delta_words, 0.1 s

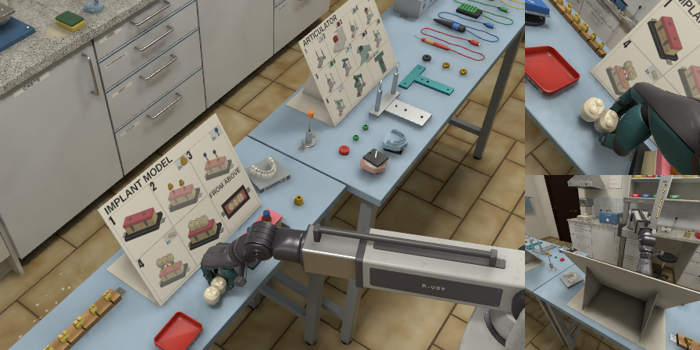R -119 1307 909, -1 100 0, -92 -1 39, 29, tips 15 20 122, 21 64 123, 4 63 123, -13 64 120, -27 61 108. Base. Camera 2227, -1 71 70, 100 1 0

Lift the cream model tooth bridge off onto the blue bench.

R right 1 down 3 close 15t500526493i500486496m500494498r500495499l500499500 B500500500
